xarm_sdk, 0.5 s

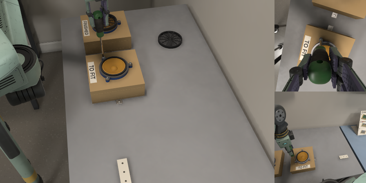R 540 40 261, 0 0 -100, 98 -20 0, 31. Base. Camera 124 -688 873, 40 50 -77, 78 -63 0
arm.set_servo_cartesian([540.5, 40.1, 260.9, 180.0, 0.1, 78.5])
arm.set_gripper_position(222)
base.move(0.0, 0.0, 0.0)

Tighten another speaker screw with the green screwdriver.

arm.set_servo_cartesian([541.6, 40.0, 254.9, 179.8, -0.1, 47.1])
arm.set_gripper_position(129)
base.move(0.0, 0.1, 0.0)
